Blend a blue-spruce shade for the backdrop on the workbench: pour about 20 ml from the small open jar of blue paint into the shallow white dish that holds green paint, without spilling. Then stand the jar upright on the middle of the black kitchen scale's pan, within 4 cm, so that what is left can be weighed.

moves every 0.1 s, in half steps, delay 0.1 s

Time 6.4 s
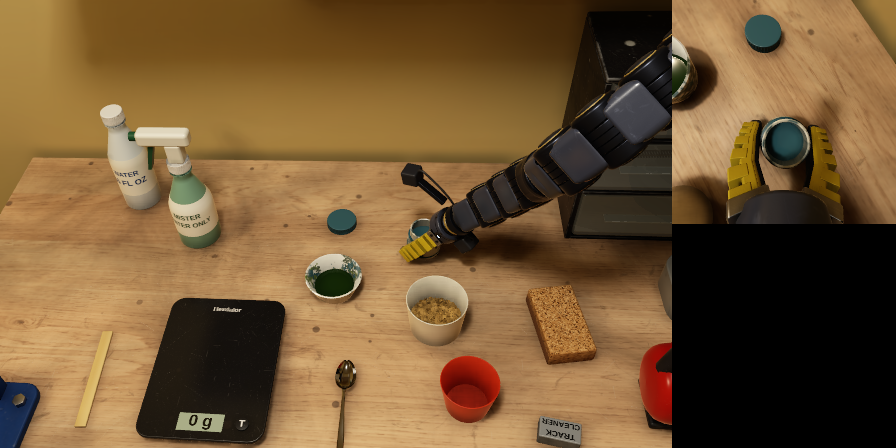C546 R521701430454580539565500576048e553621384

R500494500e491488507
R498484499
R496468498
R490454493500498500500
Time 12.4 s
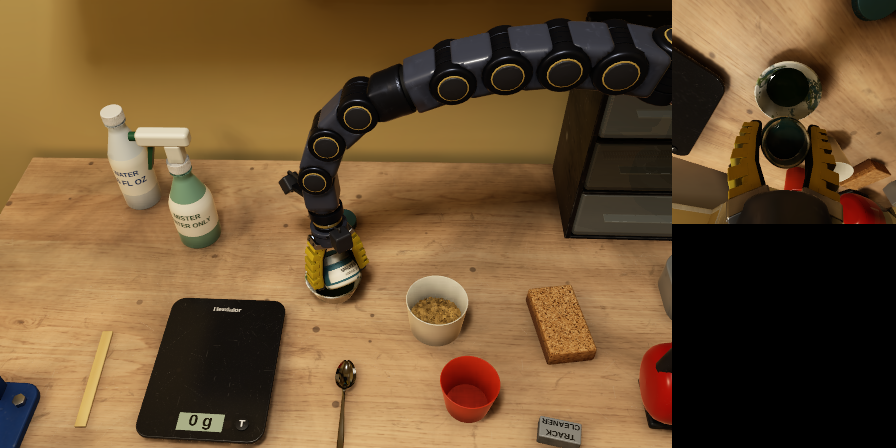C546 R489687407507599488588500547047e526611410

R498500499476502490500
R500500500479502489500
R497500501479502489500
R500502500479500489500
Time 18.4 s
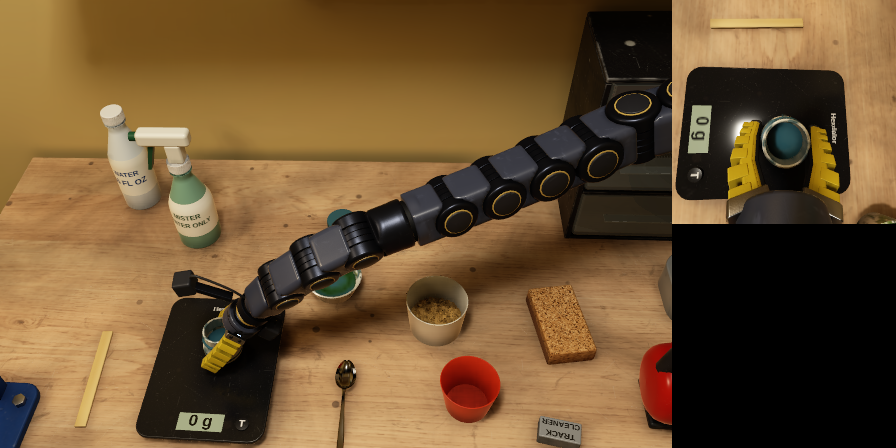C546 R448694384440580511518500598047e524641389

R500512500e497502497
R502512501e496498494
R502512501501500498500e497502497
R502500501e501502503
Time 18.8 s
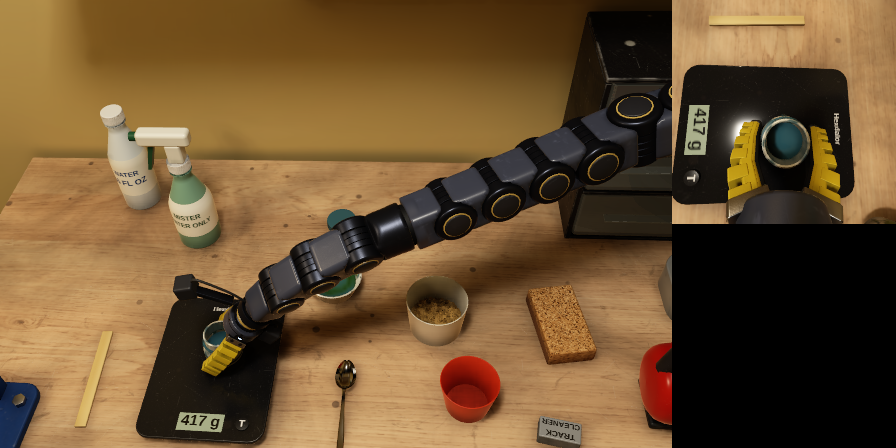C546 R448695384440579511518500598047e524641388

hold
hold
hold
hold
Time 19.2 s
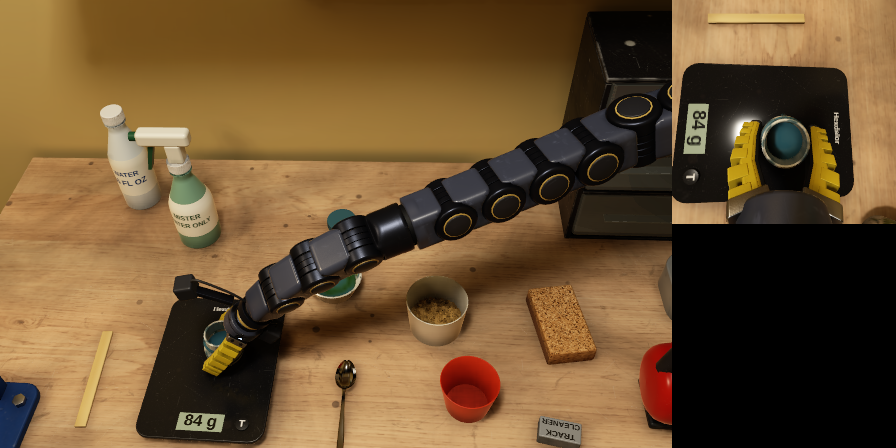C546 R448695384441580511518500598047e524642388

hold
R500498500500500500535
hold
hold
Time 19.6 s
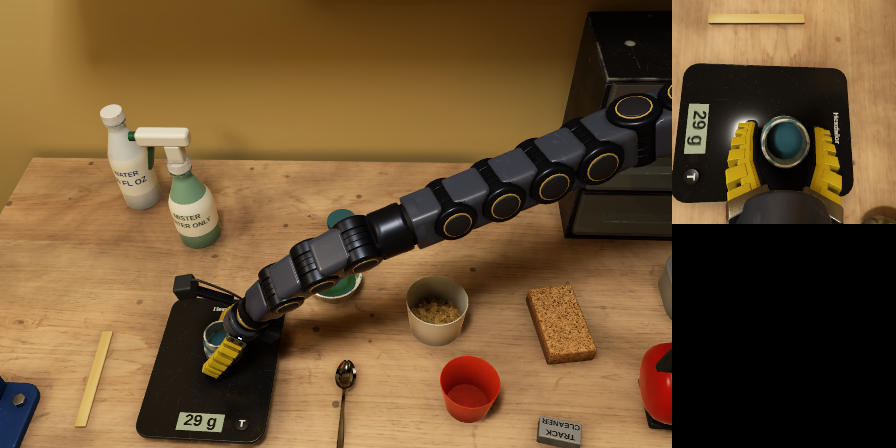C546 R448695384441580511518500598064e524641388

hold
R501498498
R505490498e498468499
R516474498e499434497
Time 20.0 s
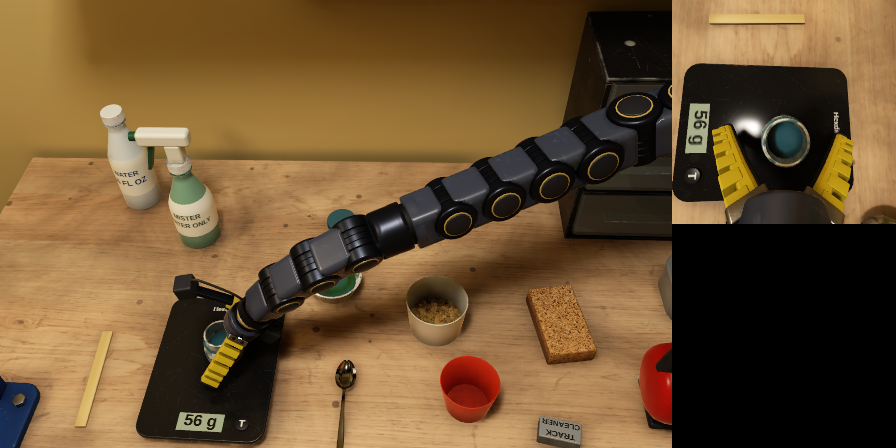C546 R449695384441580511518500598081e524641388

R526454496499500497500e506412496
R537442494498500495500
R547430492499500493500
R551430494500500491500
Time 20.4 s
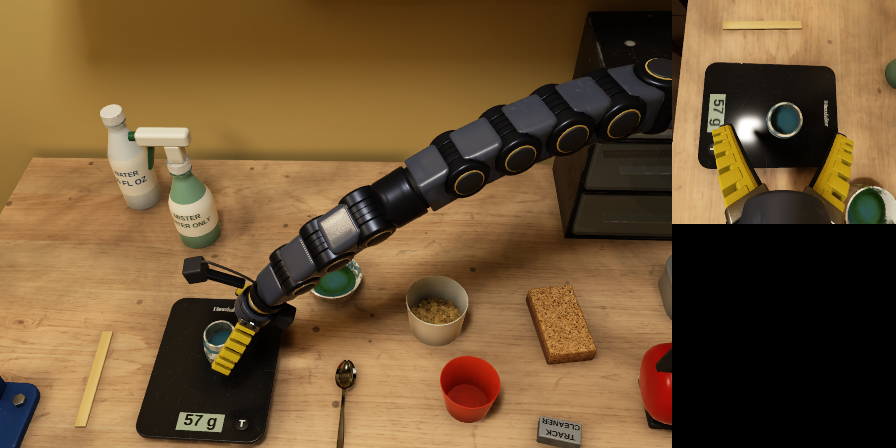C546 R455684383442581510517500598081e525624387

R545436491500500491500
R535450494500500491500
R524468495499500493500
R512480497
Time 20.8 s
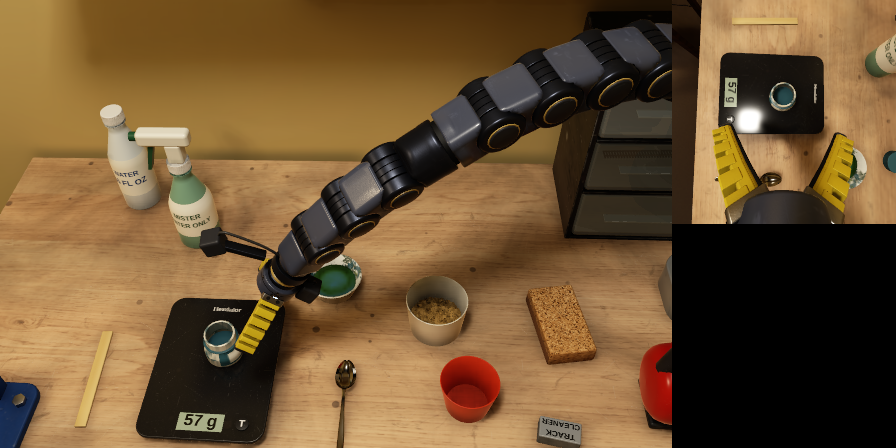C546 R464672382447584510517500598081e531605384

hold
R501498498
hold
hold
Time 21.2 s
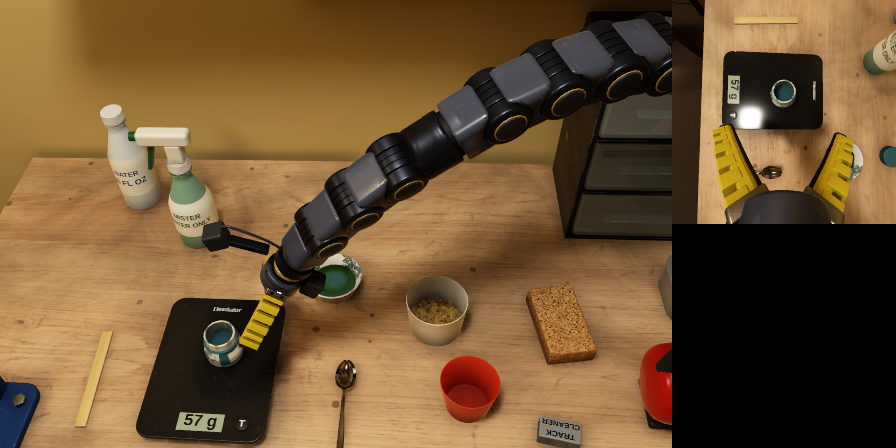C546 R466670381448585509517500598081e532602384

hold
hold
hold
hold
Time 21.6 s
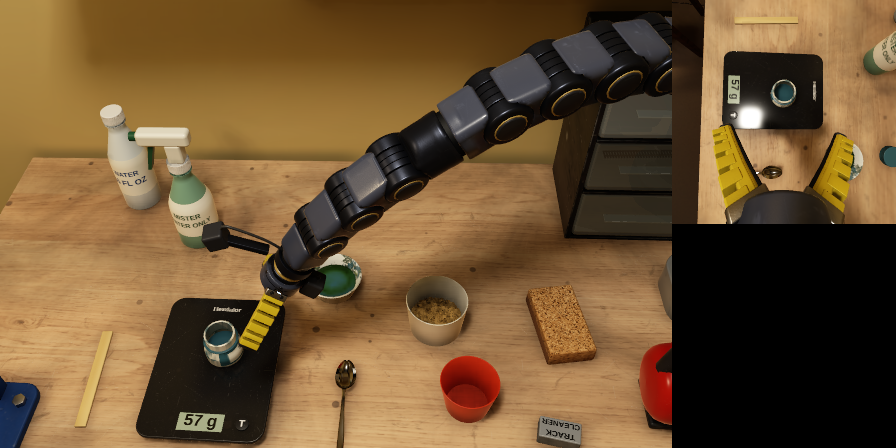C546 R466670381448585509517500598081e532602383

hold
hold
hold
hold
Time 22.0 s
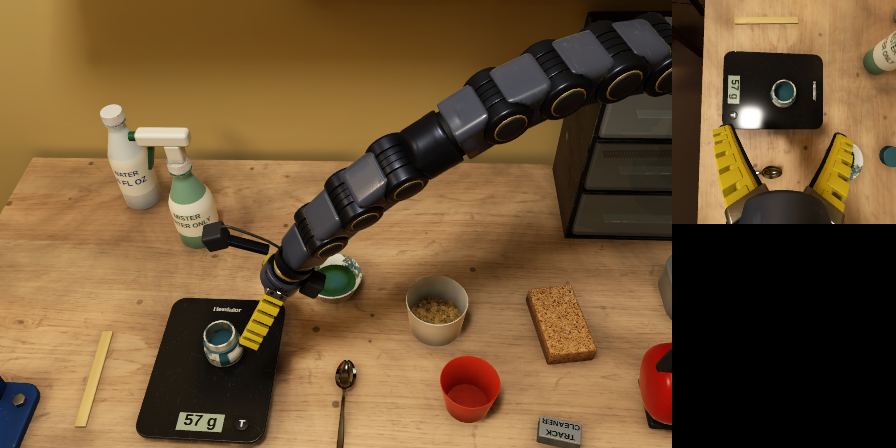C546 R466670381448585509517500598081e532602383

hold
hold
hold
hold
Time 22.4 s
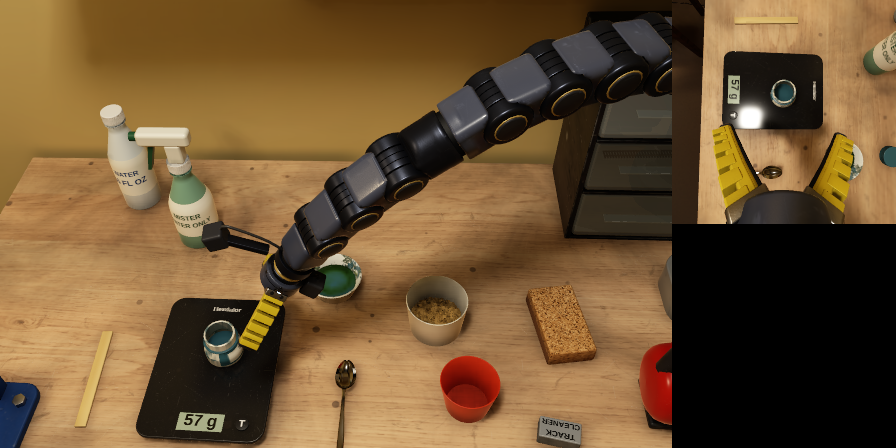C546 R466670381448585509517500598081e532602383

done
